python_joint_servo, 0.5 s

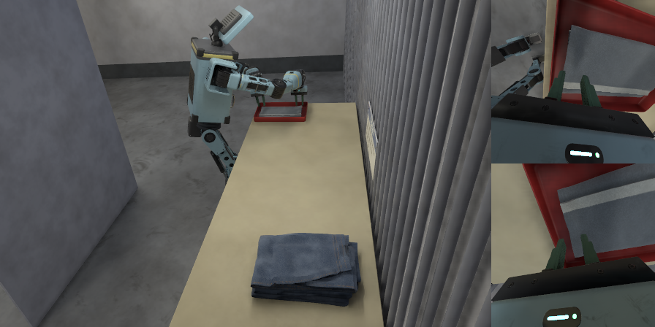R joints 81 7 -74 60 63 -88 -17, 562 -49 79, 2 0 -100, -92 40 -2, 30. L joints 65 26 -79 125 49 -100 -25, 315 59 80, 12 -5 -99, 90 -43 13, 30. Torso joints 488. Base. Camera -255 -2263 1127, 14 83 -54, 97 -23 -10
right.servo_j([1.422, 0.128, -1.296, 1.046, 1.105, -1.538, -0.291])
right.gripper.move(0.030)
left.servo_j([1.136, 0.462, -1.383, 2.181, 0.859, -1.737, -0.444])
left.gripper.move(0.030)
torso.move(0.488)
base.move(0.000, 0.000, 0.000)

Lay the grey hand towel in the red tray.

right.servo_j([1.454, 0.252, -1.245, 1.293, 1.151, -1.662, -0.159])
right.gripper.move(0.050)
left.servo_j([1.300, 0.512, -1.350, 2.195, 1.080, -1.752, -0.348])
left.gripper.move(0.050)
